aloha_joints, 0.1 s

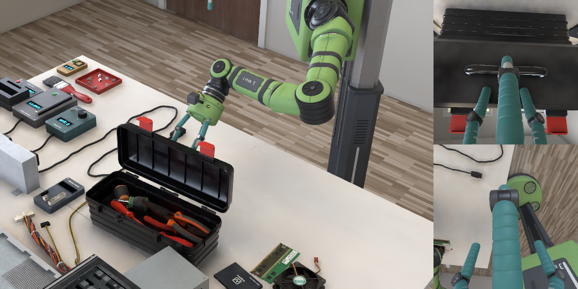R joints 118 18 -83 97 -61 101 -96, 384 -12 1142, 0 0 -100, 0 -100 0, 102. L joints 51 72 -65 125 22 -97 -49, 477 435 933, 49 62 -61, -87 30 -40, 56. Torso joints 707. Camera 549 1862 1960, -9 -81 -58, -100 9 2
[0.885, 1.259, -1.136, 2.183, 0.391, -1.697, -0.858, 0.55, 2.053, 0.312, -1.453, 1.700, -1.073, 1.757, -1.679, 1.00, 0.707]

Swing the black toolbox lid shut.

[0.861, 1.253, -1.151, 2.144, 0.364, -1.652, -0.848, 0.55, 2.053, 0.311, -1.453, 1.698, -1.073, 1.758, -1.680, 1.00, 0.707]
